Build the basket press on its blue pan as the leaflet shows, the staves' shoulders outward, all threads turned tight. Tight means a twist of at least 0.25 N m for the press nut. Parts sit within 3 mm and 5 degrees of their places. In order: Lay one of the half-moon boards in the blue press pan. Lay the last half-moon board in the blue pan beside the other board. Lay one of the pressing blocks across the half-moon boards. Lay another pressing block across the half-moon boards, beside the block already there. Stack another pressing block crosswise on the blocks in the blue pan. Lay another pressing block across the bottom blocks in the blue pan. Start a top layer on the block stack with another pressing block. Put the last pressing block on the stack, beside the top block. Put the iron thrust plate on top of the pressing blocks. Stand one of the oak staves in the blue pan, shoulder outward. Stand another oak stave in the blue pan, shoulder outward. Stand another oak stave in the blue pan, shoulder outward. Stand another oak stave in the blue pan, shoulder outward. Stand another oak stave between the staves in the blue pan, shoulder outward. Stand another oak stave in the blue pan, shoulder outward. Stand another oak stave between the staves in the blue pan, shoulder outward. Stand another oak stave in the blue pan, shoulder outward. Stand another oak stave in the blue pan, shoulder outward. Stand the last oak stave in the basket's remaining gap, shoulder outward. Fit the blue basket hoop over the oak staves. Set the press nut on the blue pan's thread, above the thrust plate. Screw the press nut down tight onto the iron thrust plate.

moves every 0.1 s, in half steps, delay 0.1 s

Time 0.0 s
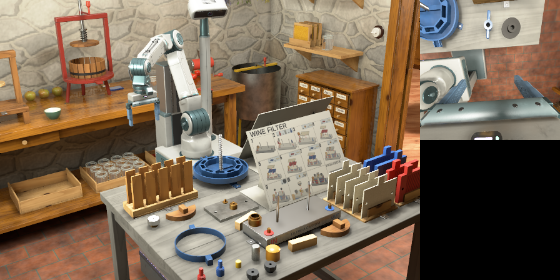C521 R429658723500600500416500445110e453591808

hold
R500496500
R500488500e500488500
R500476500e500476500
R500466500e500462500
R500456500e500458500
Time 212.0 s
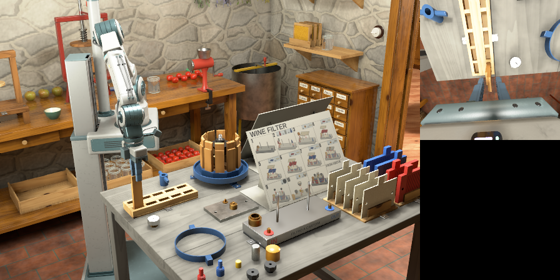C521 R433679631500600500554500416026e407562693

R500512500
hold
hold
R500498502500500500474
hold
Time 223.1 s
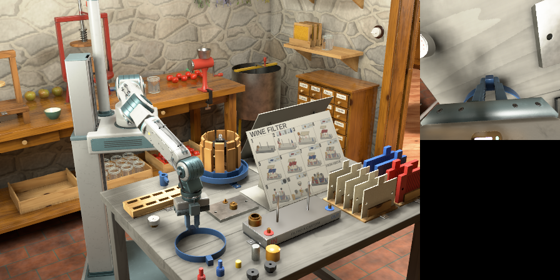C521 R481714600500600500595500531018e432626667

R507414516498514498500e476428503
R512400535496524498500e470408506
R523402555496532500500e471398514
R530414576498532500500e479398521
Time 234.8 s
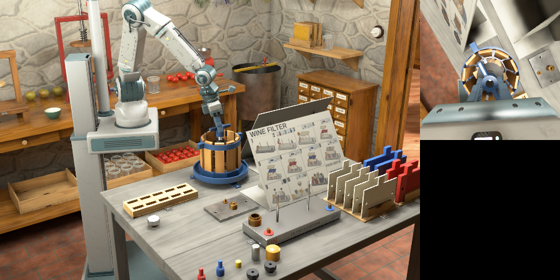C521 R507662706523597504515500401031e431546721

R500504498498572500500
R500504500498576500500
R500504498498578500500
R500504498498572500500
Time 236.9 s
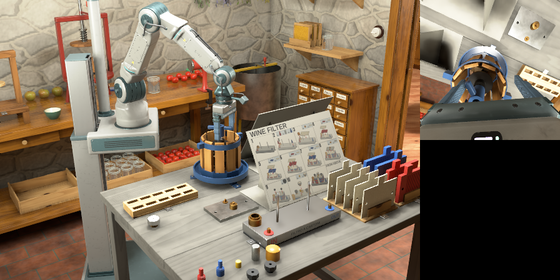C521 R512663691499600500454500411110e446552719

R422500457498468500500
R418500505500468500500e445472511
R431502548500470500500e450468529
R465502582500470500500e472472540
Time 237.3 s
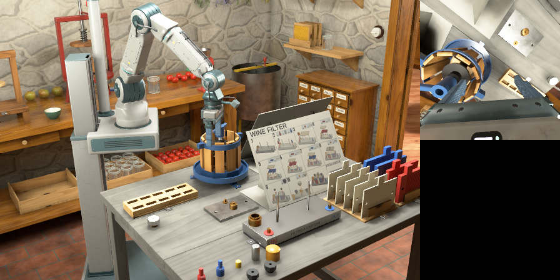C521 R499663681499600500474500403110e438551716

R504502596500468500500e498480540
R553500589500468502500e525498520
R588500567500468502500
R613502525500470500500
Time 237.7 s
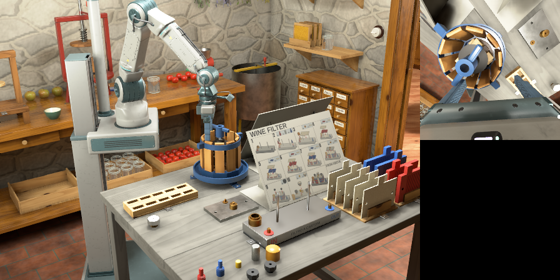C521 R498663698499600499495499400110e436547723

R615502485500470500500
R594502441500470500500
R561502413502470500500
R514502405500470498500
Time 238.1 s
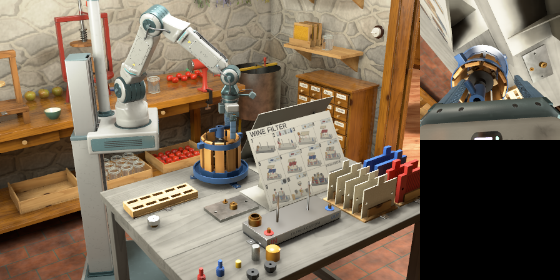C521 R519664697498600499517499401110e449555716

R473500414500470498500
R437500448500470498500
R419500485500470500500e440474494
R420502535498468500500e443462519
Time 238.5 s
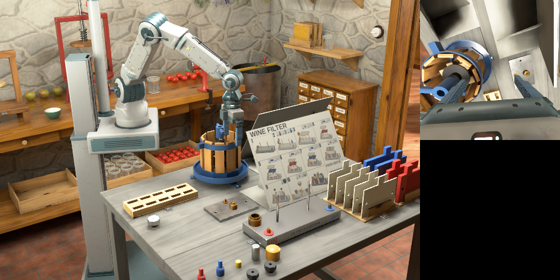C521 R516664681499600500537500407110e446559708

R440500573500468500500
R480502601500470500500
R520502607500470502500
R565502592500468502500
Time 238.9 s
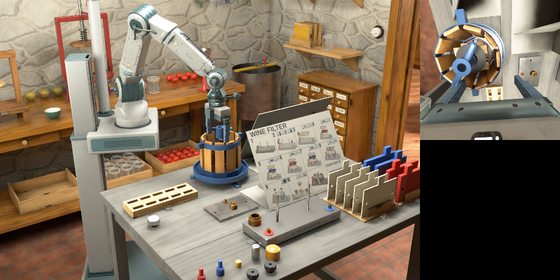C521 R505664692500600499556499417110e437552713

R594500566502468500500
R611500521502470500500
R605502478500470500500
R578502438500470500500
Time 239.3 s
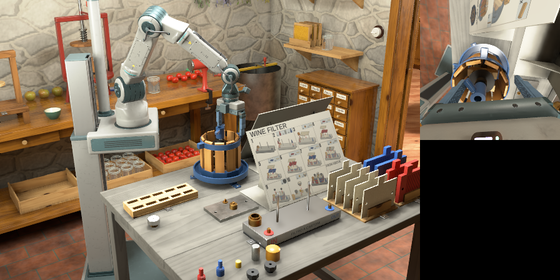C521 R521664706499600499573500431110e448556714

R539502418500470498500e513546449
R489500415500470498500
R450500431500470498500
R420500471500470500500
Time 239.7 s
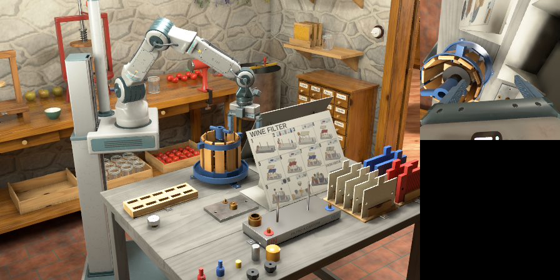C521 R530665693499600500585500448110e452565705

R407502513500470500500
R418502561500468500500
R442502593500468500500
R487502611500470502500e498474534
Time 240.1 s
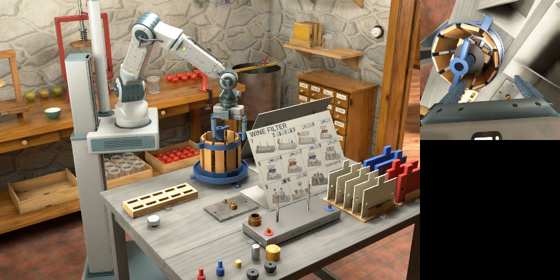C521 R514665693501600499594499467110e440558705

R527500612500470502500e529496524
R569502588500470502500
R593502556500470500500
R600500508502470500500
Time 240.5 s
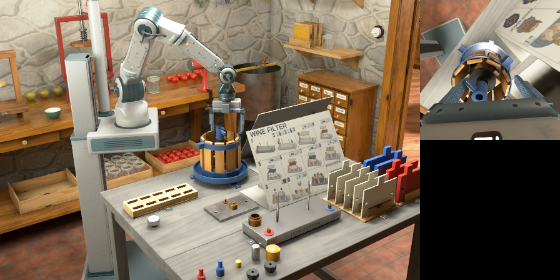C521 R517665713500600499599500488110e444556711

R588500467502470500500
R552500431502470500500
R511502416500468498500
R460502424500468498500
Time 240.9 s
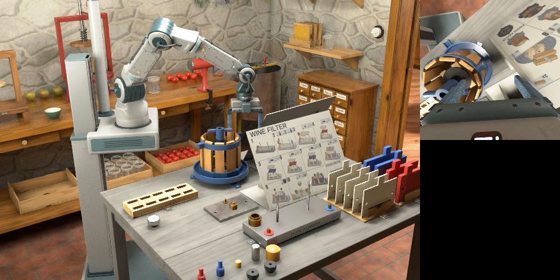C521 R533666710500600500600501509110e455566705

R425502447500470500500e432486470
R403500488498470500500e420466489
R398502530500470500500
R415500575500468500500
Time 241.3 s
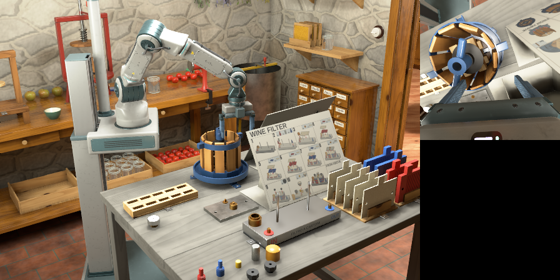C521 R521666699501600500595500530110e443565700

R446502601500468502500
R494502608500470502500
R531502594500472502500
R535500560502482500500
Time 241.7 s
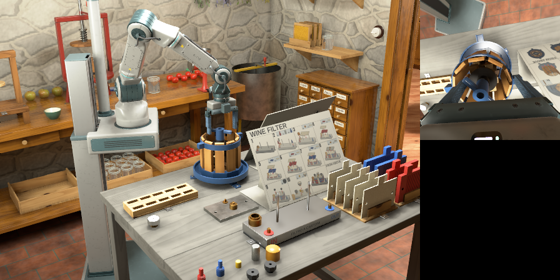C521 R510666716501600499586500550110e438557706

hold
hold
R500500500500500500500
hold
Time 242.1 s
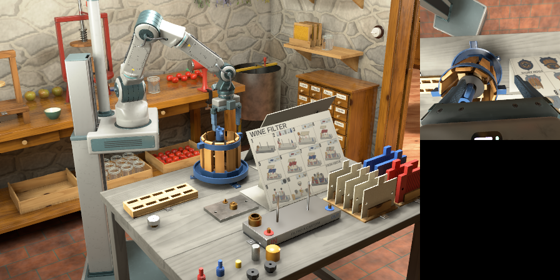C521 R514666724501600500582499557110e442558707

hold
hold
R496500492
R485500457
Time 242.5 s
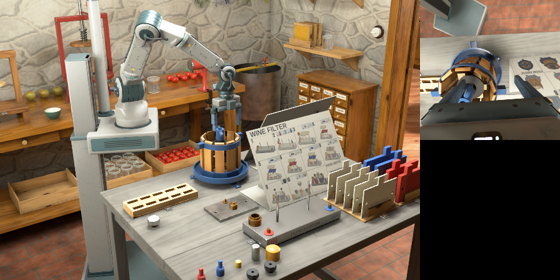C521 R514666724501600500582500557110e443558707

R469500420
R463500406e452508465
R469500422
R483500455
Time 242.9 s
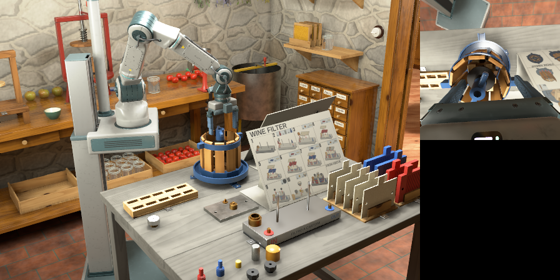C521 R510666711501600500582499557110e436558703

hold
hold
hold
R500500500500500500460
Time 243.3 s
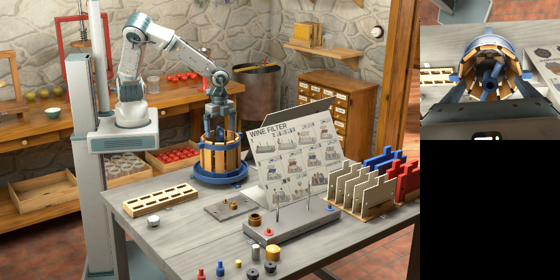C521 R507666706501600500582499557110e433559701

R500500500500500500460
R500500500500500500460
R500500500500500500460
R500500500500500500460
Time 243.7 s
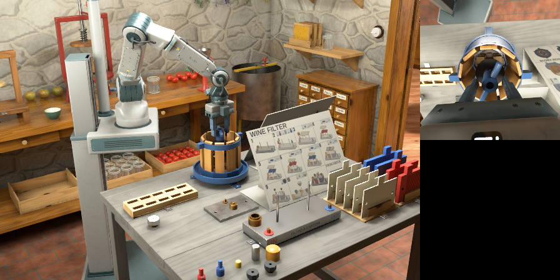C521 R507666706501600500582499557052e433559701

R500500500500500500490
R500500500500524500490
R500500500500564500490
R500500500500598500500
